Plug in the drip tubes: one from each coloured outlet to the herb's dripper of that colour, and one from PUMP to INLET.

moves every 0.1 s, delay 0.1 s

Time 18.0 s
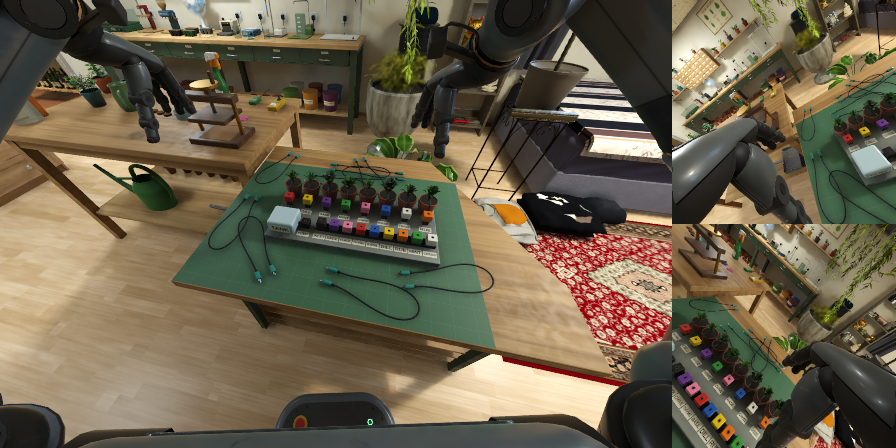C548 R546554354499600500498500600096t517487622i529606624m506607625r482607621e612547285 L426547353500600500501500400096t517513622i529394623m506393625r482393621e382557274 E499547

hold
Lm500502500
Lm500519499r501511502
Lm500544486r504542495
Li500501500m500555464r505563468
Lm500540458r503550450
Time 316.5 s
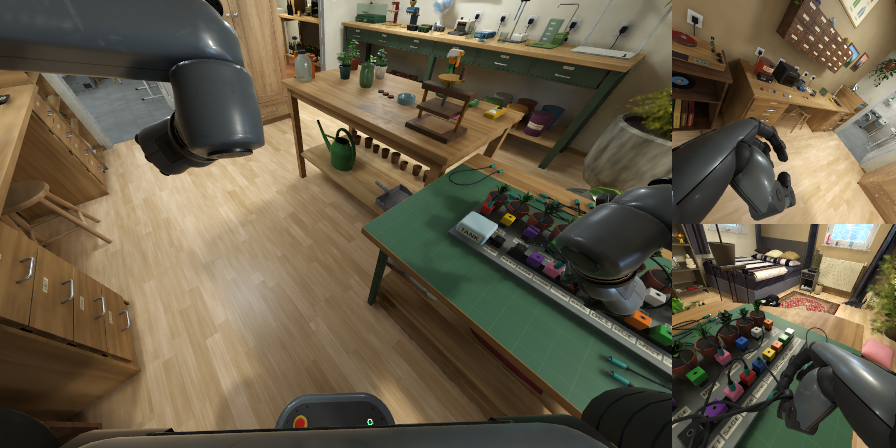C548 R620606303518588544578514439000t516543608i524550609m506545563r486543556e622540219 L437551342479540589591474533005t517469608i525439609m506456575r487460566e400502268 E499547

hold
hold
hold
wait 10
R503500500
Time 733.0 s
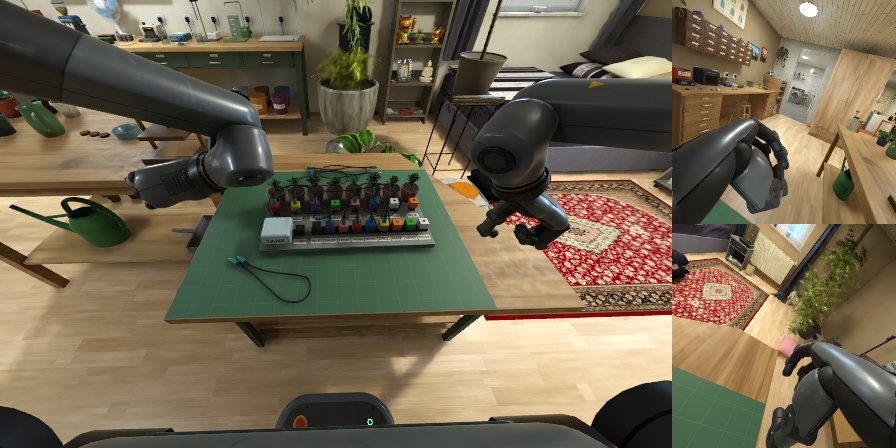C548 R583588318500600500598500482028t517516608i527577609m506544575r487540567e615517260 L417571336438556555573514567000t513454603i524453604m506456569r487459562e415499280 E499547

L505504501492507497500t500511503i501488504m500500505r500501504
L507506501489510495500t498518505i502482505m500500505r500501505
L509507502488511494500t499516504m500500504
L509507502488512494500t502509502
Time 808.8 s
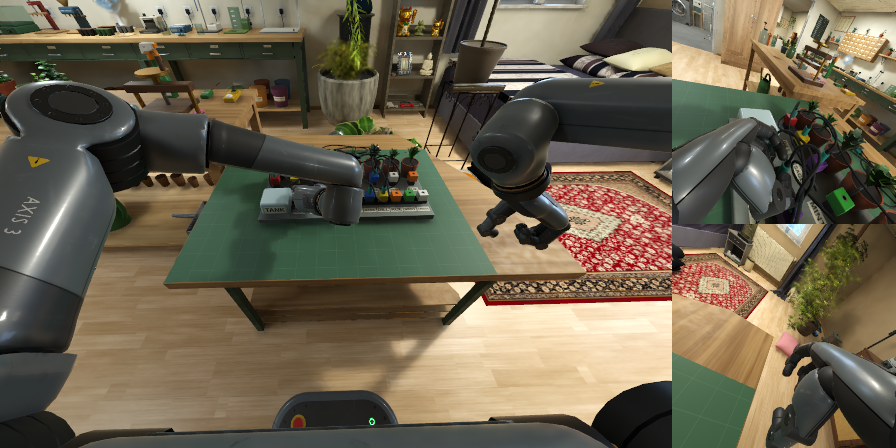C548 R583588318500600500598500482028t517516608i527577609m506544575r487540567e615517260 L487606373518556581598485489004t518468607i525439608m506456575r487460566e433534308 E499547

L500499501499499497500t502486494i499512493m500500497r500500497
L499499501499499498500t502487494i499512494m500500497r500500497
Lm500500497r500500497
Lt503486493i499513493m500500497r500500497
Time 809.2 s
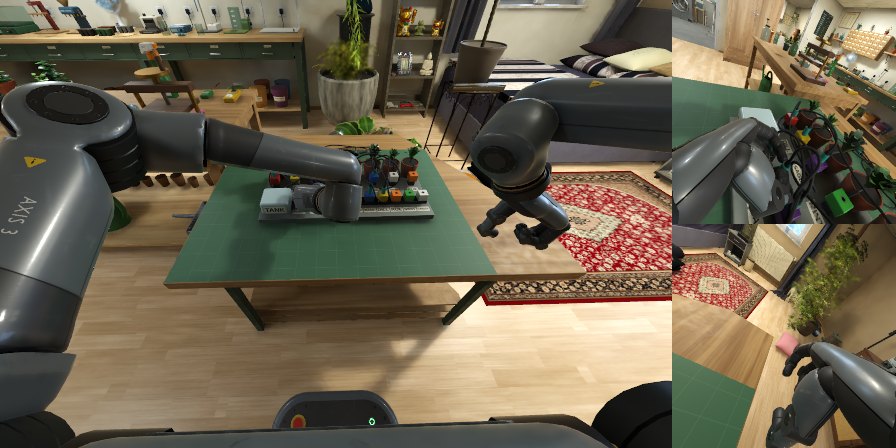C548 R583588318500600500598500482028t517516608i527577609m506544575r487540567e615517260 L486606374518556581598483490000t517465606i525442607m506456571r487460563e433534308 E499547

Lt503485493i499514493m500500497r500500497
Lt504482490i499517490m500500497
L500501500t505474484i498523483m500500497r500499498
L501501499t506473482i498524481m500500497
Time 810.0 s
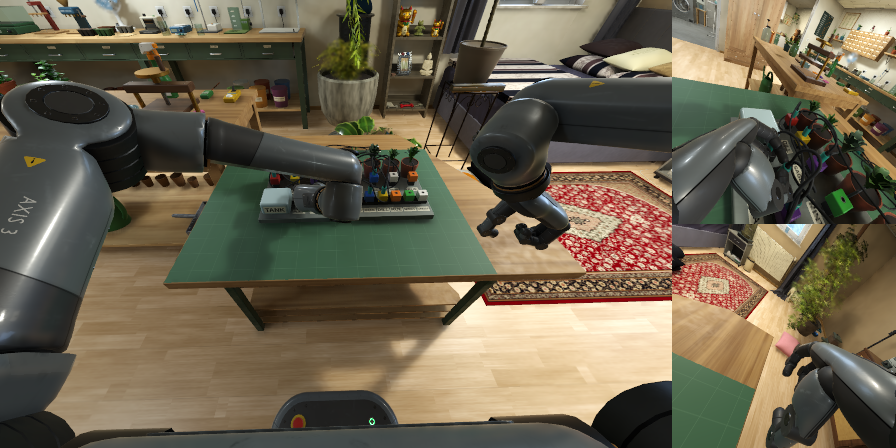C548 R583588318500600500598500482028t517516608i527577609m506544575r487540567e615517260 L487605374518556581598483490000t516464608i525442609m506455564r487458557e433534308 E499547

L498512498
L498515498
L499515499
L499514500
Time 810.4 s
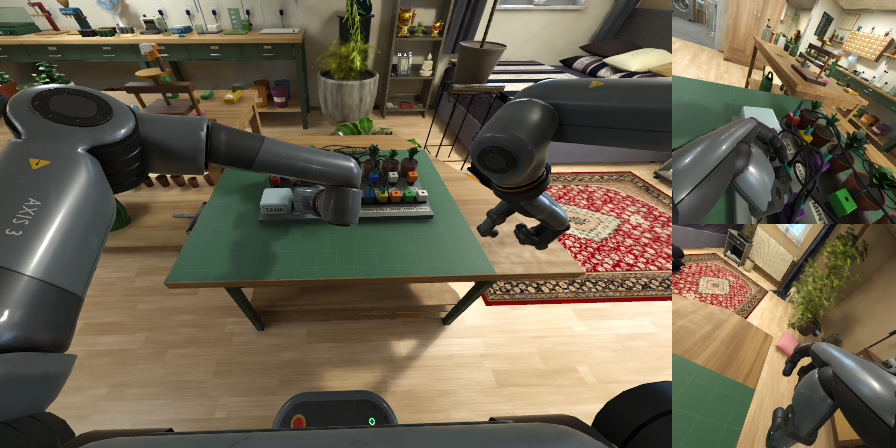C548 R583588318500600500598500482028t517516608i527577609m506544575r487540567e615517260 L486608373518555581598483490000t516465608i525443608m506455563r487458557e433536309 E499547

Lt507471479i498523482r500499499
hold
hold
L499507500
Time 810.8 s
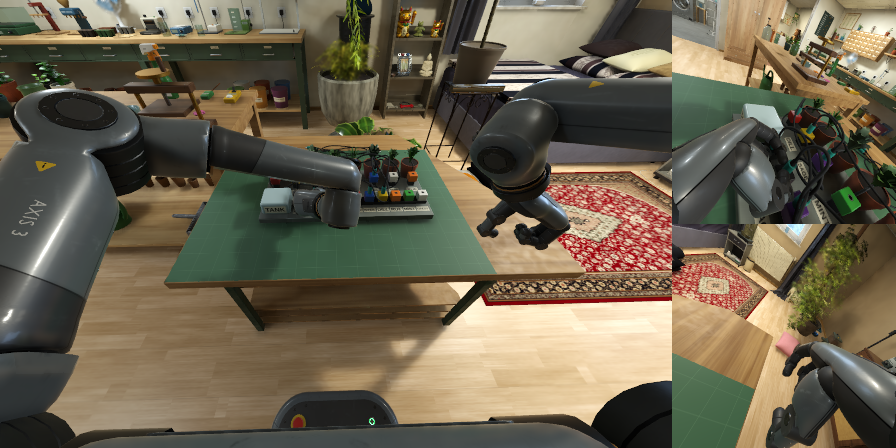C548 R583588318500600500598500482028t517516608i527577609m506544575r487540567e615517260 L486609373518555582598483490000t517465609i525444607m506455563r486457556e433536309 E499547

L499504500
hold
hold
hold
L500502500500500500500t503484491i499513493
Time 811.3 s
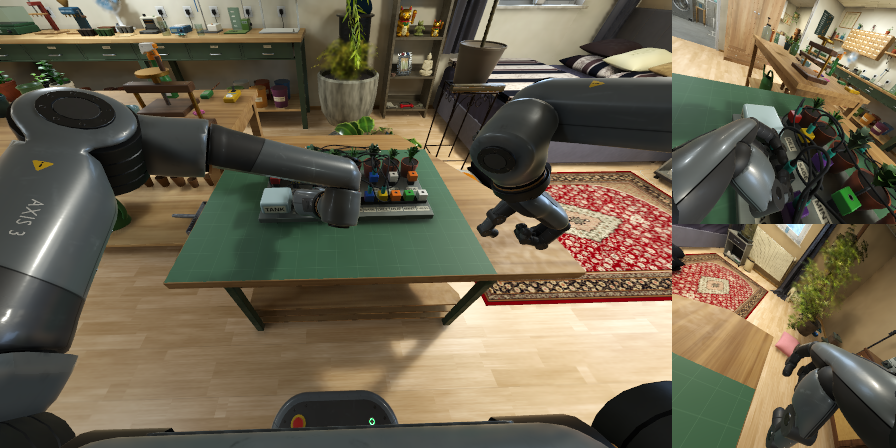C548 R583588318500600500598500482028t517516608i527577609m506544575r487540567e615517260 L486608373518556581598483490000t517465609i525444607m506455563r486457556e433536308 E499547

L500500500t500500499i500501500
Lt500501500i500499500
Lt500502500i500498500
Lt500502500i500497500
Lt500503500i500497500
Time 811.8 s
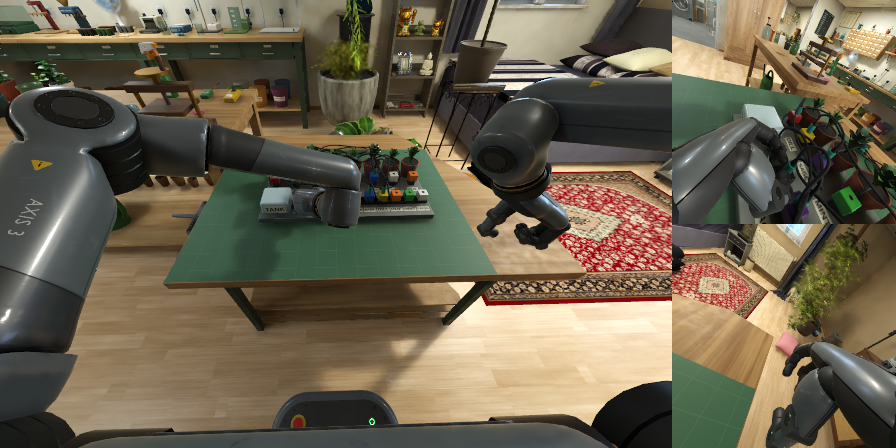C548 R583588318500600500598500482028t517516608i527577609m506544575r487540567e615517260 L486608373518556581598483490000t517466609i525443607m506455563r486457556e433535308 E499547

L501498501t500505499i500496500m500501504r500502504
L502495502t500503499i500497501m500500506r500503506
L502494503t501501499m500500506r500502508
L501495503i500499501m500500506
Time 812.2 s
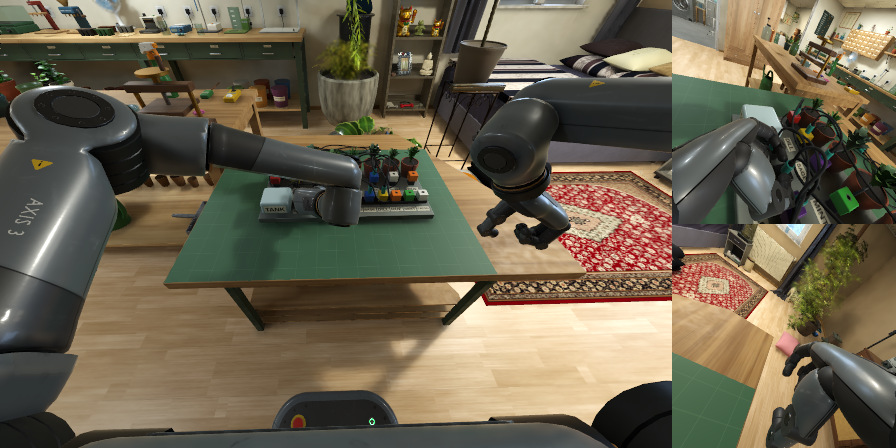C548 R583588318500600500598500482028t517516608i527577609m506544575r487540567e615517260 L487607373518556581598483490007t516471608i525439608m506456568r487460561e433535308 E499547

L500497502m500500505r500500504
Lt501499500m500500504
Lr500500502
hold
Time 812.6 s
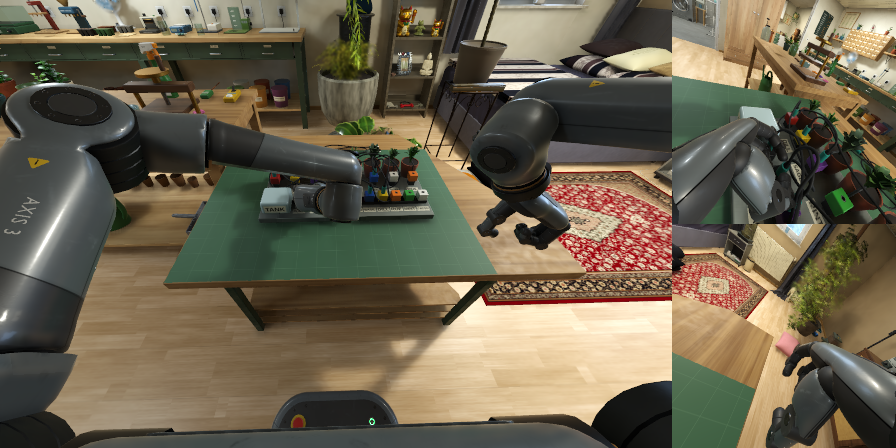C548 R583588318500600500598500482028t517516608i527577609m506544575r487540567e615517260 L487606374518556581598483490006t517469608i525438609m506456574r487460567e433535308 E499547

hold
L500499501
L500499502
hold
hold
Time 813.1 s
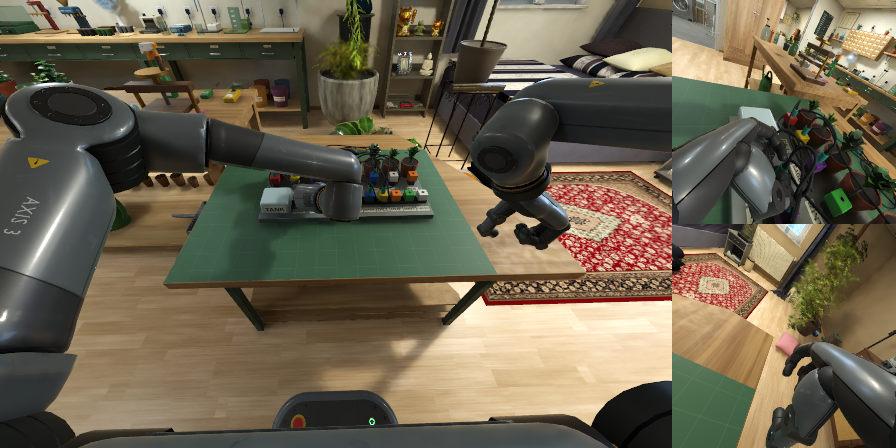C548 R583588318500600500598500482028t517516608i527577609m506544575r487540567e615517260 L487606375518556581598483490006t517469608i525438609m506456574r487460567e433534308 E499547

hold
Lt500495500i499504500
hold
Li500505500
Lt500501500i500501500
Lt501496498i500505498m500500499r500500499
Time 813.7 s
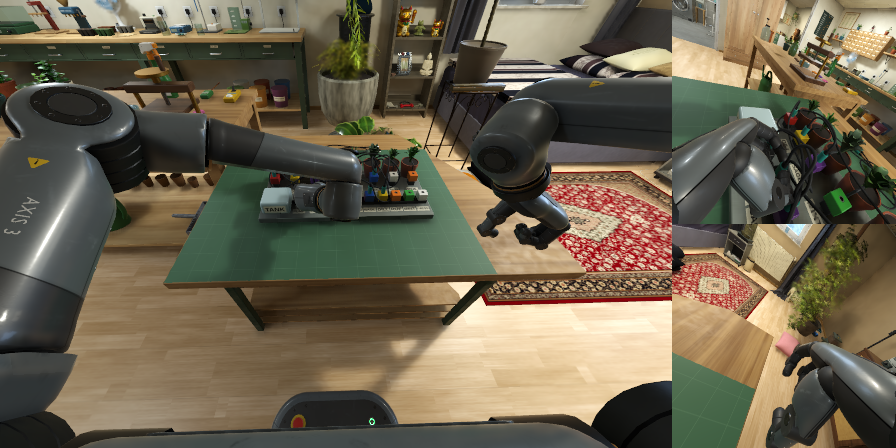C548 R583588318500600500598500482028t517516608i527577609m506544575r487540567e615517260 L487606375518556581598483490001t517467608i525442609m506456574r487460567e433534308 E499547

Lt501491495i499509495m500500497r500500497
Lt502487494i499512493
Lm500500497r500500497
Lm500500497r500500497
Lm500500497r500500497
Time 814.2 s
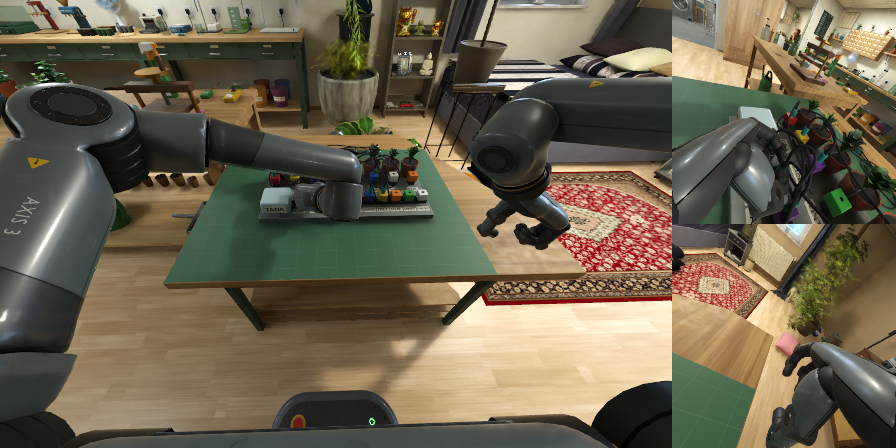C548 R583588318500600500598500482028t517516608i527577609m506544575r487540567e615517260 L487606375518556581598483490000t516465607i525443608m506456571r487460563e433534308 E499547

Lm500500497r500500497
Li499511494m500500497r500500497
hold
Lm500500497r500499498
hold
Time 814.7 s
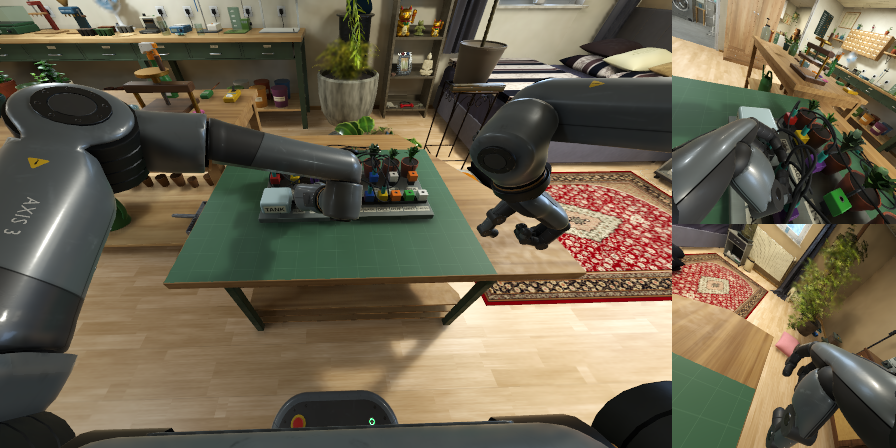C548 R583588318500600500598500482028t517516608i527577609m506544575r487540567e615517260 L487606375518556581598483490000t516465607i525444608m506456565r487459558e433535308 E499547

hold
Lt503488495m500499499r500499499
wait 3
Lt504481490i499517489
Lt506473483i498524481
Lt506473482i498525480
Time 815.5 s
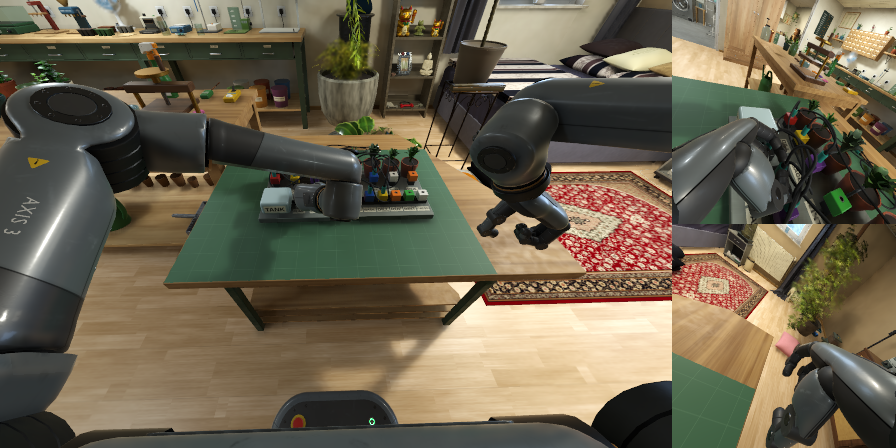C548 R583588318500600500598500482028t517516608i527577609m506544575r487540567e615517260 L487606375518556581598483490000t515464607i525444608m506455564r487458557e433534308 E499547

L499504500t507473482
L498507500r500499499
L497511499
L497514499
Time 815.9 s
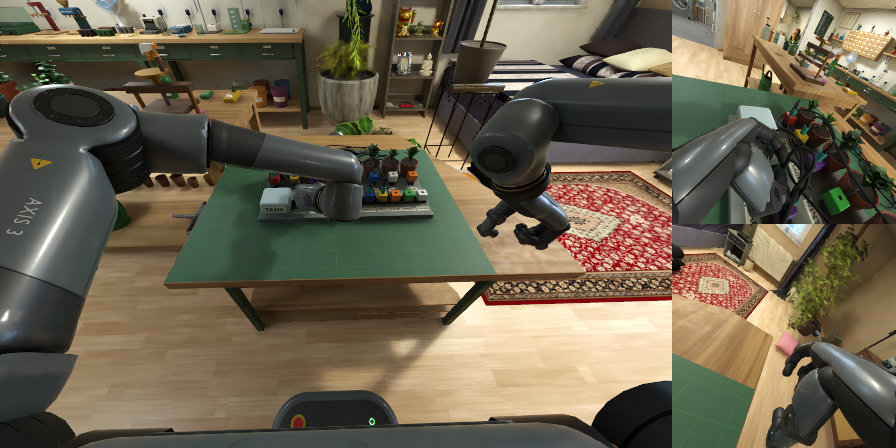C548 R583588318500600500598500482028t517516608i527577609m506544575r487540567e615517260 L487606375518555582598482490000t515463606i525445608m506455564r486457556e433535309 E499547

L497516499
L497518499
hold
L497517499
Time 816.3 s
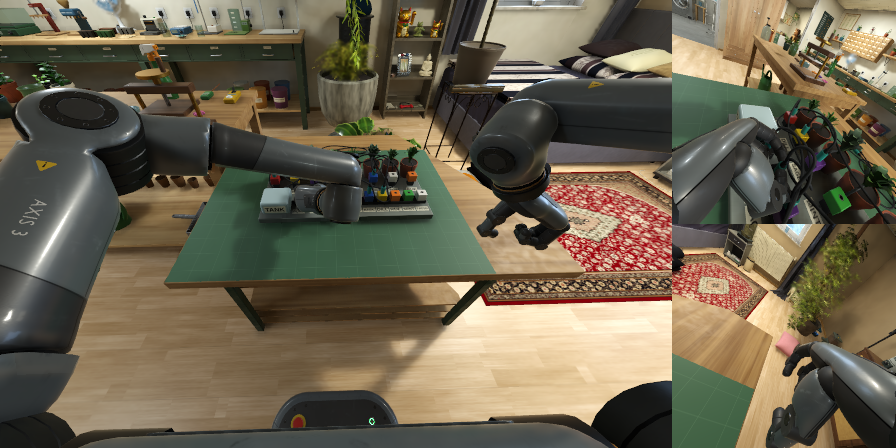C548 R583588318500600500598500482028t517516608i527577609m506544575r487540567e615517261 L487607376518554582598482490000t515463606i525444608m506455564r486457556e433536309 E499547

hold
hold
L499508499499500500500t507474484i498524481
L500501500500500500500t506480489i499518487m500501502r500501502
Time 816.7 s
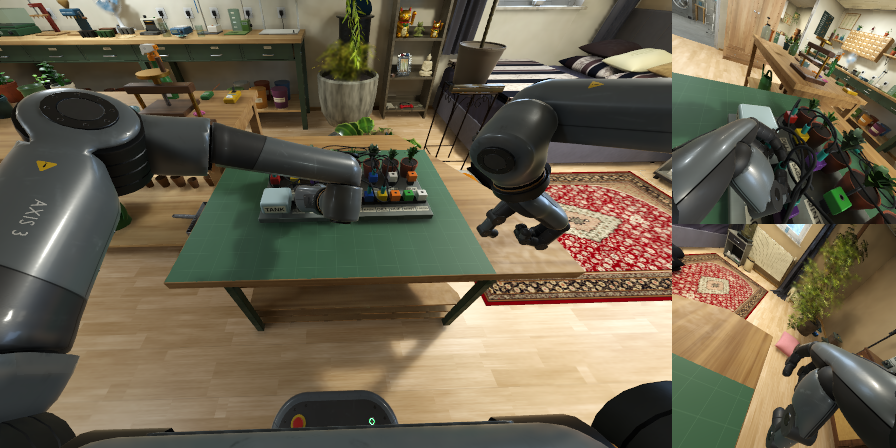C548 R583588318500600500598500482028t517516608i527577609m506544575r487540567e615517261 L487607376518555582598482490000t515463606i525444608m506455564r486457556e433536309 E499547

L501500500t504494497i500505496m500502507r500503506
Lt503504501i501495500m500500508r500501506
L500500498t503506502i501494501m500500506r500502507
L499499496t502506502i500495501m500500505r500501505
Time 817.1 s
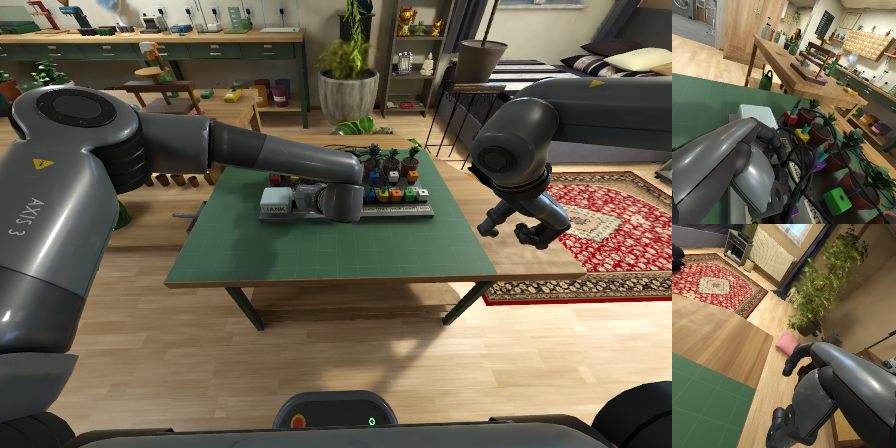C548 R583588318500600500598500482028t517516608i527577609m506544575r487540567e615517260 L487607374518555582598482490002t517467607i525440608m506456572r487459563e434535308 E499547

L499496493i500497501r500501504
R500500499 L498492489i500499500
L497486485t499500500i500501500
L497483483t500499500
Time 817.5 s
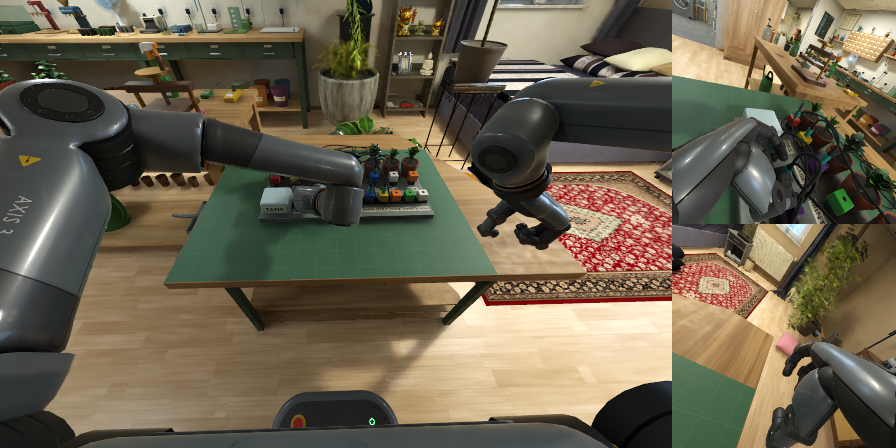C548 R583588318500600500598500482028t517516608i527577609m506544575r487540567e615517260 L486603370518554582598482490007t518471608i525438609m506456575r487460567e431532307 E499547

L497488489
L498496496
R500500501
hold
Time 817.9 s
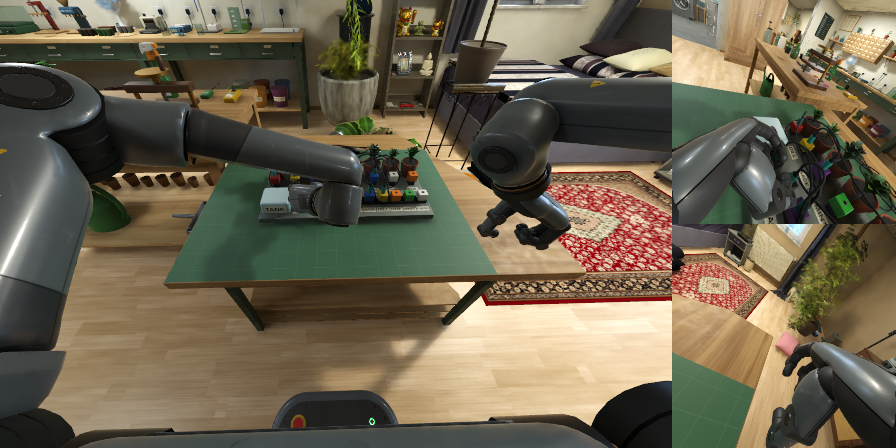C548 R584588318500600500598500482028t517516608i527577609m506544575r487540567e615517260 L485600367518554582598482490006t518469608i525438609m506456575r487460567e430530306 E499547

hold
R500497500e500497500 L500497500e502494500
R500491500e500491500 L500491500e502488500
R500485500e500484500 L500484500e501484500
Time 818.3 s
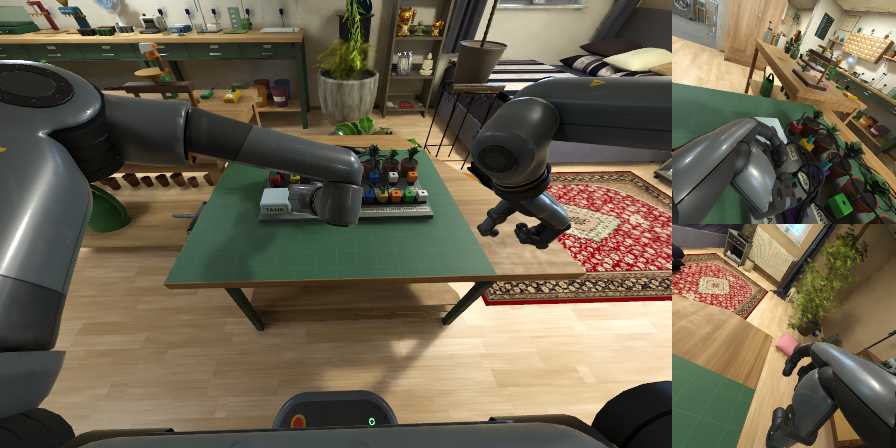C548 R584588318500600500598500482028t517516608i527577609m506544575r487540567e615517260 L485600367518554582598482490006t518469608i525438609m506456575r487460567e430529306 E499547

R499480499e500480500 L500479499e500480500
R499475499e500479499 L500475499e499477499
R500475500e500479499 L500476500e499477499
R500477500e500480499 L500477500e499479500
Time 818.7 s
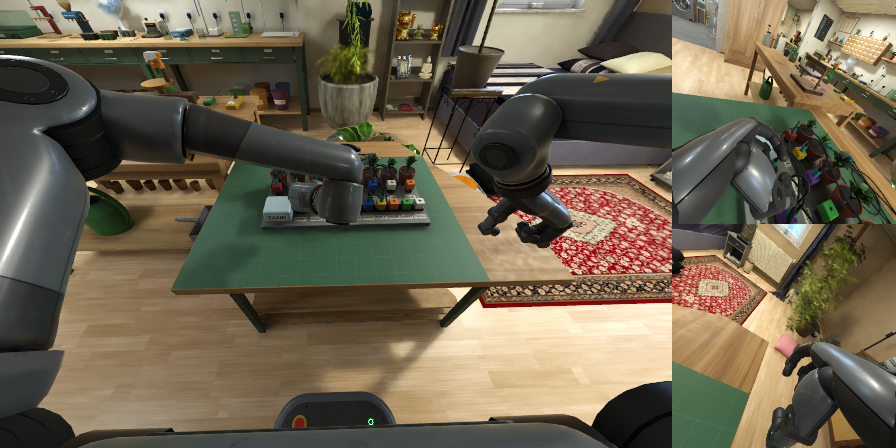C548 R583586318500600500598500482028t517516608i527577609m506544575r487540567e615517259 L486598367518554582598482490006t518469608i525438609m506456575r487460567e430528306 E499547

R500481500e500481500 L500480500e500480500
R500481500e500481500 L500481500e500480500
R500482500e500481500 L500482500e500482500
R500482500e500481500 L500482500e500482500
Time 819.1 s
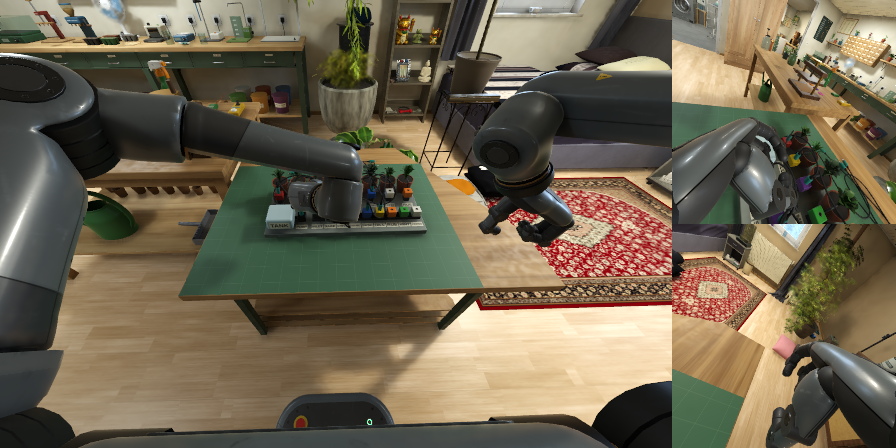C548 R583586318500600500598500482028t517516608i527577609m506544575r487540567e615517259 L486598367518554582598482490006t518469608i525438609m506456575r487460567e430528305 E499547

R500481500e500481500 L500481500e500481500
R500482500e500481500 L500482500e500481501
R500480500e500480500 L500480500e500480500
R500480499e500480500 L500481500e500481500
